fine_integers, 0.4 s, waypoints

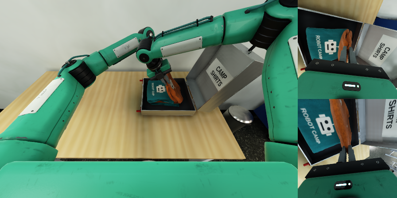R 555 -98 215, 8 -53 -84, -1 -85 53, 7. L 705 -94 212, -5 -53 -85, 2 -85 53, 7. Base. Head 0 50. Camera 134 0 576, 64 0 -77, 0 -100 0
55450,-9848,21498,25784,226,1045,710,70546,-9425,21212,25805,58,-712,677,0,0,0,16,8737

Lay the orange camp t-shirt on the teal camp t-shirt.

55674,-4210,15524,25399,230,1066,603,70615,-3844,15143,25506,-18,-730,404,-3,-23,-2,12,8736
